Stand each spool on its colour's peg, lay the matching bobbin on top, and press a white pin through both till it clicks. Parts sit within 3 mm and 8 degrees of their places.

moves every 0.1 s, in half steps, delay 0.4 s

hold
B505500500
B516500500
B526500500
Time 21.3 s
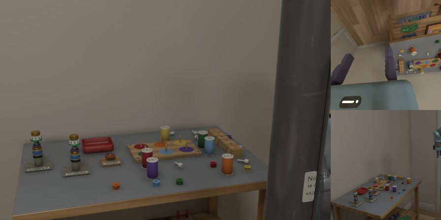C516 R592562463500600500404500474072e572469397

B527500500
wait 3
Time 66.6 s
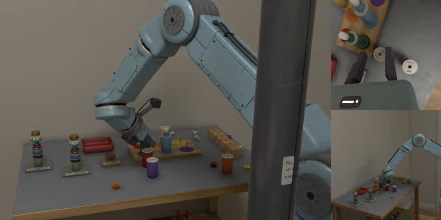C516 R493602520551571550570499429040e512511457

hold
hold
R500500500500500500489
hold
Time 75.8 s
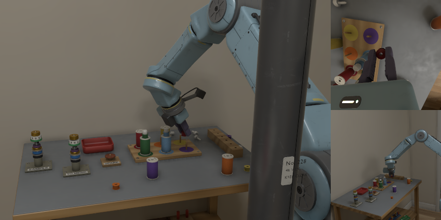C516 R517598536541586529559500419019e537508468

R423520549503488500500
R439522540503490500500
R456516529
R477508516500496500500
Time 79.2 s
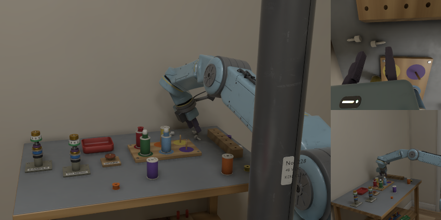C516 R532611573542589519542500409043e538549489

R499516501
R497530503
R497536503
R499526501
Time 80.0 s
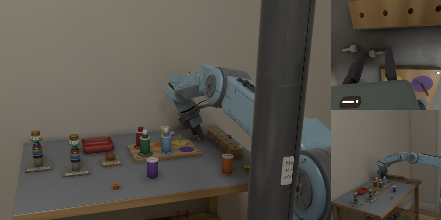C516 R534618574542589518540500408043e539555490

hold
hold
hold
hold
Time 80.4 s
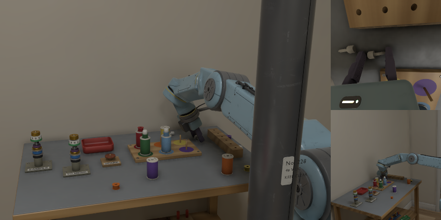C516 R534620574542589518540500408043e538557490

hold
hold
hold
R500488497500502500500
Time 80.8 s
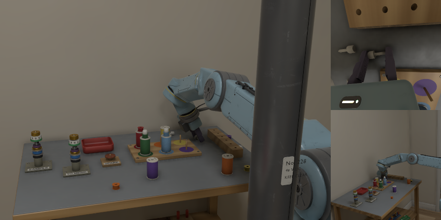C516 R534620574542589518540500408035e538557490

R499476490500506500500
R497472476500514500500
R495480459500522500500
R493482439500534500500
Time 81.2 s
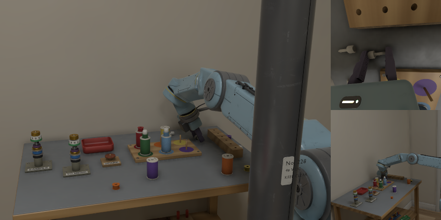C516 R534620574542589518540500408034e538557490

R491482422499544501500
R487488412499550501500
R486494402500554500500e502438479
R485500400500554500500
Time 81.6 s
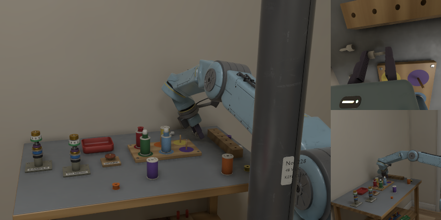C516 R533615569544589514531500405034e538548489

R485504403497552500500
R484510409497550500500
R487514417499546501500
R490516439499536501500
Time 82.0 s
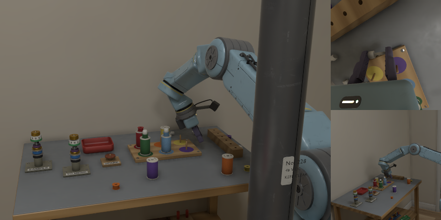C516 R531612551545589499495501400034e538534484

R492516456500526500500
R494510478500512500500
hold
hold
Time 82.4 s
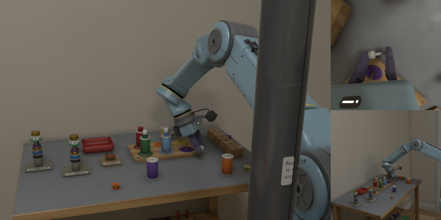C516 R528614531542589482460500408034e539525480

R500502500
hold
R500510500
R500518500
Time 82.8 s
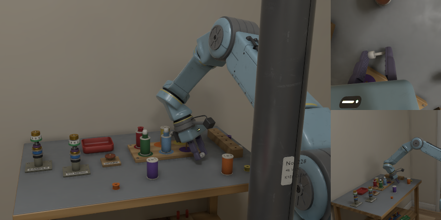C516 R527616525539589477450500414034e539524480

R500518500
R500512500500500500510
R500506500500500500508
hold
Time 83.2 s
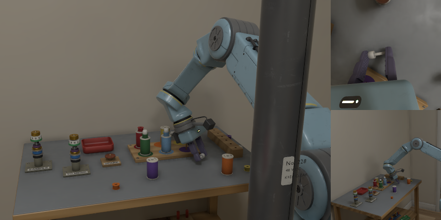C516 R527618525539589477450500414034e539524480

hold
hold
hold
R499484499
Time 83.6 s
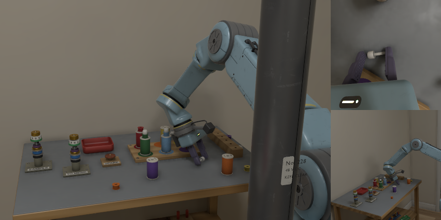C516 R527620525539589477450500413043e539526481

R499470499501496501500
R501468501503486506500
R504478507505474512500
R505490509506462516500
R507496510508454520492
R505500512505450523500
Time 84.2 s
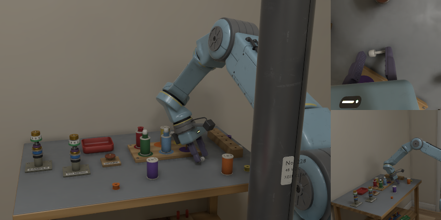C516 R527617525539589478451500413043e539523479

R505498512503450524487e555480498
R505500512503450524500e562486500
R507500510500452524482
R505500509496450522500
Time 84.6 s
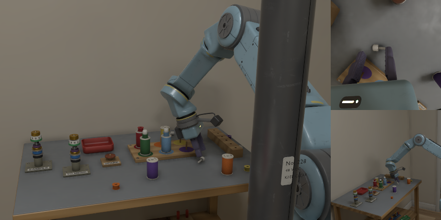C516 R528614527533594492476500403043e545516477

R507500507495450524484
R505500506493452522500
R507500507490452522500
R505500506489452521500
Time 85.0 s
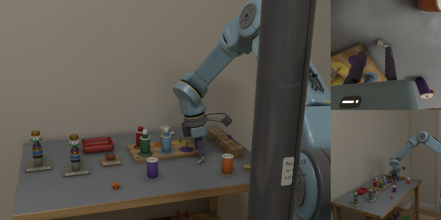C516 R529614529517599502513500401037e557513477

R507500505486450521500
R507498505484450518500
R507500502482450516500
R506502500485458513500
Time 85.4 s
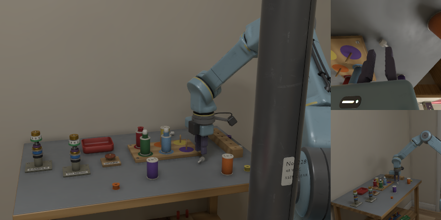C516 R530614531500600500549500413021e570516479

R507500502488466511500
R503500503493480507500
hold
hold
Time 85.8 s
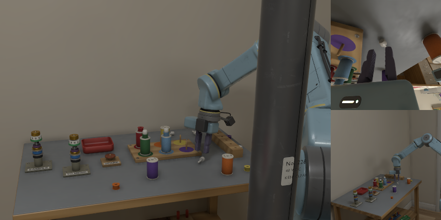C516 R532614531489598486577499436021e579524482

hold
R501516499499500499500
R500530497
R499534499
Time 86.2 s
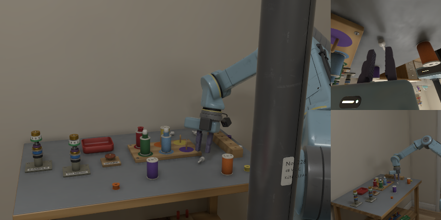C516 R533614532487597478586501450021e581528484

R499526501
R499514501
hold
hold
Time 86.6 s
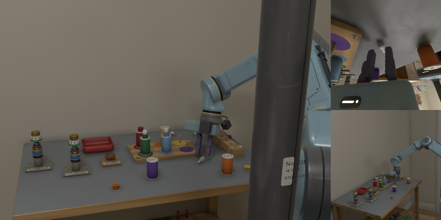C516 R533617531487597477586500450021e580530485

R500500500501500499479
hold
hold
hold
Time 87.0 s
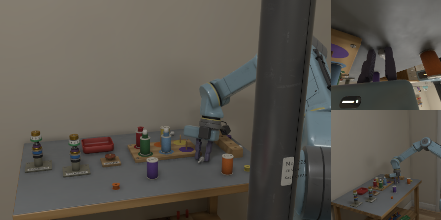C516 R532620532487597477586500450021e580532486

hold
hold
hold
hold
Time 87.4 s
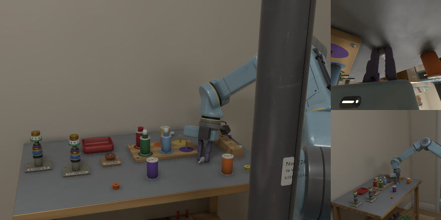C516 R532620532488597478586500450014e580531486

R496486504501500499500
R490470507507500496500
R477458513517500489500
R465454518529500482500
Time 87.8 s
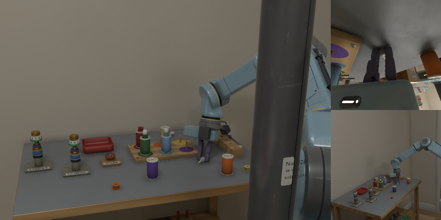C516 R532620532488597478586500450013e580531486

R451446526541498476500
R443438530547498474500e421438469
R440434533549500471500
R439434534551500470500
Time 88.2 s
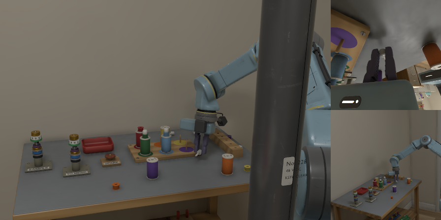C516 R529614534493599487586499449013e576527484

R440438533549500471500
R439444534551500470500
R439462531550500468500
R436478531550500468500
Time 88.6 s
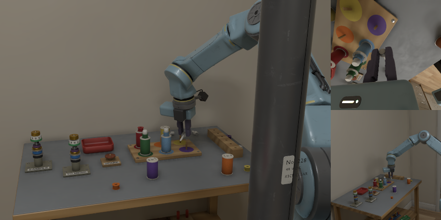C516 R517601540513597521586499450013e560514477

R439494531551500470500e396540484
R439502531551500470500e399556487
R438506530550500468500
R441504527547500471500
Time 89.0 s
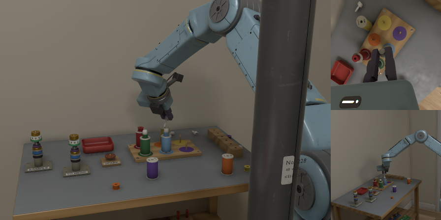C516 R504590547533578554586499449013e537509469

R451504520541500476500
R464504514529498482500
R481502506515498489500
R496500501506500497500
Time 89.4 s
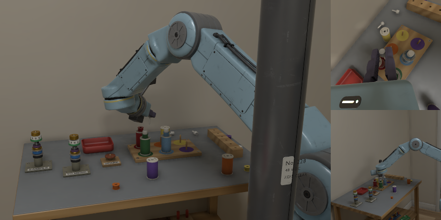C516 R490590554546545576586499449013e515520466

hold
hold
hold
hold
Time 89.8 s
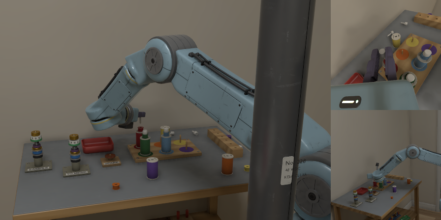C516 R484590556549526583586499449013e503531463

R500512500
R500524500
R500528500
R499526499
R499524499
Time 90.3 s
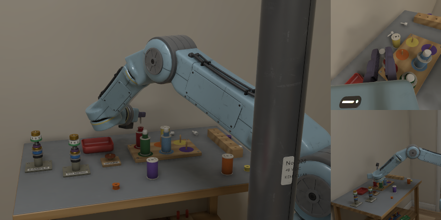C516 R484590556549525583586499449013e503532463

R500524500
R500526500
R500522500
R500524500
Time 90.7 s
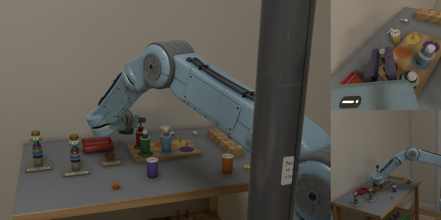C516 R484595556549525583586499449013e502535464

hold
R500510500
hold
hold
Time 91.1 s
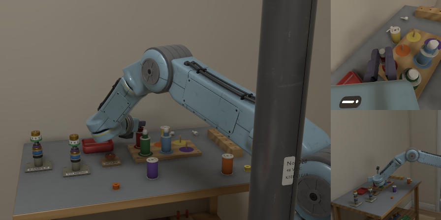C516 R484598556549524584586500449013e501537464

R500504500
R500502500497500500510
R500500500497500500508
hold
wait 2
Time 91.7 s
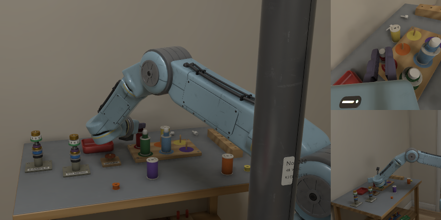C516 R484599556549525583586500449013e501538464

hold
R503484500
R507470502499500501500
R515468508491500505500
R523478517481500512508
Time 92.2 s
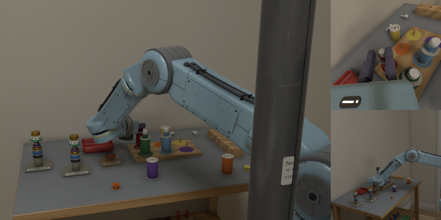C516 R484599556549526583586499449021e501538465

R540492529468500518500e568466536
R551506538459500524517e587476548
R556522544453500526500
R553528541453500529500
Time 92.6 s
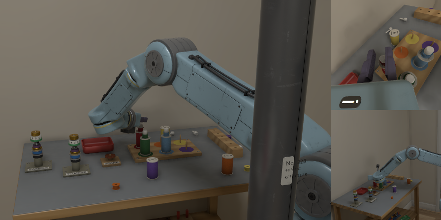C516 R486594557549531582586499449021e503533464

R552530539453500529500
R549528536456500526500
R541526530465500521500
R529520520477500516500
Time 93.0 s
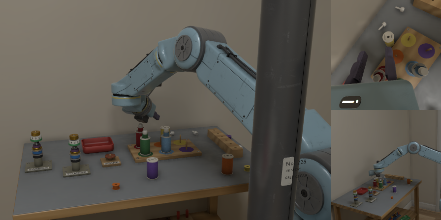C516 R496596565541562567586498449040e519528473

R514510509487500509500
hold
hold
R499500499
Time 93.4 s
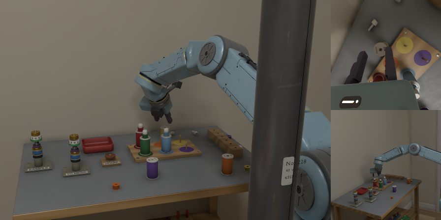C516 R506602572528584546586499449040e534535483

R500502500
R499514499
R499528499
R497538500
R499540501
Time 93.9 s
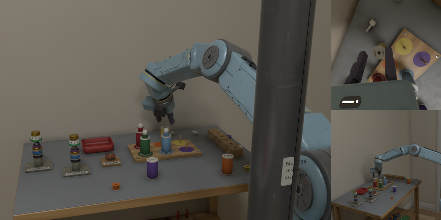C516 R507603573526587543586500450040e536538485

R499534501
R500524500
R500512500
hold
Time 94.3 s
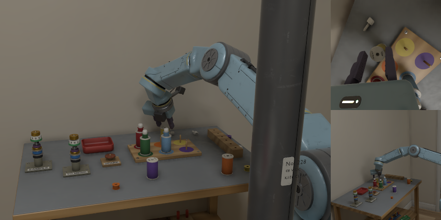C516 R507608573526587543586499449040e536540485

R500500500
R500500500500500500489
R499500501
hold
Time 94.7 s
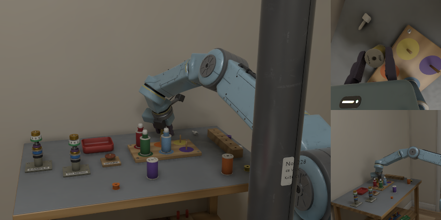C516 R507614573526587543586499450040e535544486

hold
hold
R500500500500500500495
hold
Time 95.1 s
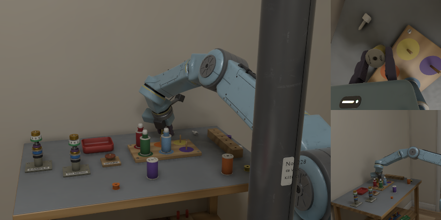C516 R507613573526586543586499449032e535544486

hold
R500486500
R500470500
R506456495500504500500
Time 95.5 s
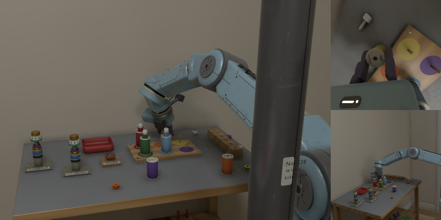C516 R507613573526587543586499450032e535544486

R515456487500508500500
R529454479501516499500
R538460471500522500500e520450490
R540474469500524500500e522458491
R538488471500524500500e519468491
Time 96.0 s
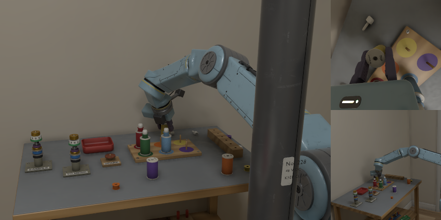C516 R507608573526587543586499449032e535540485

R529500476499520499500e512482495
R521504484499514499500
R509506492
R503504497
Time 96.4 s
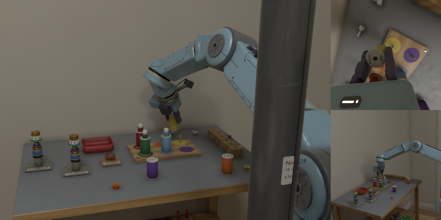C516 R514600567532586539578500437032e539530483

hold
hold
R500510500
R500520500
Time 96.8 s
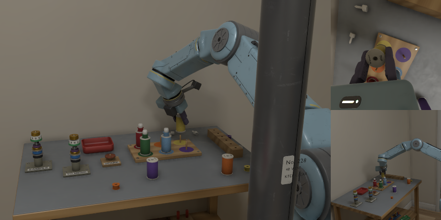C516 R519600563537586535570499429032e541527482

R500524500
R500522500
R500526500
R500530500
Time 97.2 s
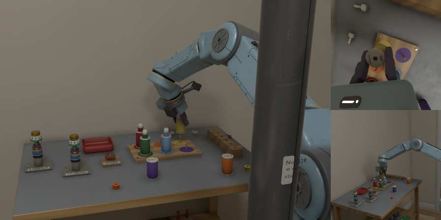C516 R519602563537586535570499429032e541527482

R500526500500500500500
R500518500500500500510
R500508500500500500507
hold
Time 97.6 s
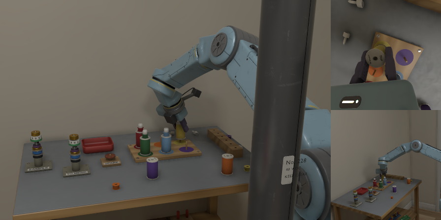C516 R519607563536586535571499429032e541530483

hold
hold
hold
R501484499
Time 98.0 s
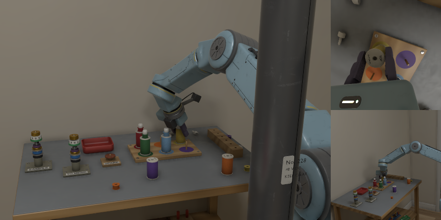C516 R519611563536586535571499429039e540532484

R503466497
R508456490498502504500
R513458485495506507500
R528468469491514511500
R539486451487522515496
R554502437482528522500
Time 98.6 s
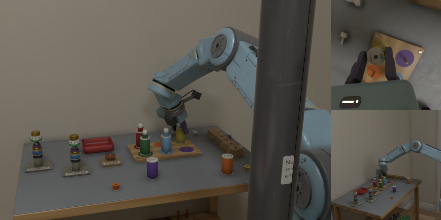C516 R519607563536586535571499429039e541530483

R561512428480532526493e590462489
R567518422482536530500
R569522418481536533496
R565522419484536533500
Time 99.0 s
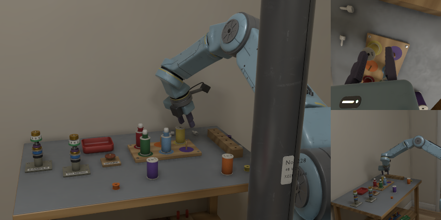C516 R525601556532591527563500422038e548521480

R563520421487536533500
R565524422490536536500
R564528425493536536500
R557528435494532532500
